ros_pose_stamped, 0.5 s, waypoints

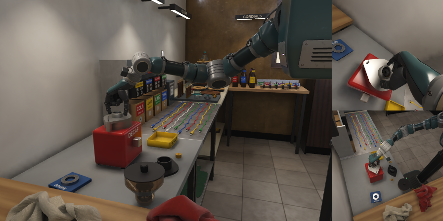R 675 -133 929, 1 1 -100, 100 1 1, 36, tips 15 11 124, 15 82 125, 6 43 74, -10 40 66, -22 39 59. Base. Camera 183 679 1167, 32 -92 -25, -94 -33 -1
pose: {position: {x: 0.6754, y: -0.1327, z: 0.9289}, orientation: {x: 0.704, y: 0.710, z: 0.006, w: 0.001}}
gripper: {position: 0.0362}
thumb: {thumb_x: 0.0148, thumb_y: 0.0113, thumb_z: 0.1242}
index: {index_x: 0.0145, index_y: 0.0816, index_z: 0.1253}
middle: {middle_x: 0.0060, middle_y: 0.0434, middle_z: 0.0739}
ring: {ring_x: -0.0101, ring_y: 0.0404, ring_z: 0.0657}
little: {little_x: -0.0216, little_y: 0.0395, little_z: 0.0592}
base: {forward: 0.0000, left: 0.0000, turn_left: 0.000}

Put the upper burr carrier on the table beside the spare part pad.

pose: {position: {x: 0.6757, y: -0.1325, z: 0.9250}, orientation: {x: 0.703, y: 0.711, z: 0.004, w: 0.000}}
gripper: {position: 0.0244}
thumb: {thumb_x: 0.0146, thumb_y: 0.0191, thumb_z: 0.1242}
index: {index_x: 0.0146, index_y: 0.0733, index_z: 0.1253}
middle: {middle_x: 0.0062, middle_y: 0.0435, middle_z: 0.0738}
ring: {ring_x: -0.0102, ring_y: 0.0405, ring_z: 0.0653}
little: {little_x: -0.0214, little_y: 0.0395, little_z: 0.0589}
base: {forward: 0.0000, left: 0.0000, turn_left: -0.001}
